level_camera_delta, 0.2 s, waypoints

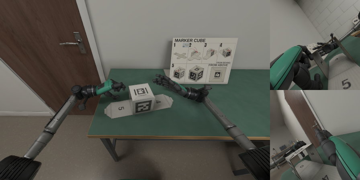R 143 374 376, -91 17 -38, -41 -38 83, 18, tips 56 104 74, 27 143 97, 4 130 119, -15 126 113, -36 116 93. L -70 390 381, 77 61 16, -60 79 -13, 28, tips 17 -18 106, 16 -77 108, 6 -44 75, -10 -40 67, -21 -39 60. Base. Head 0 34. Camera 1259, 0 69 72, 100 0 0

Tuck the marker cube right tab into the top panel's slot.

R493497502483504503501t500500500i500500500m500500500r500501500l500501500 L500500500500500500499t500500500i500500500m499500500r500499500l499501501 E500500
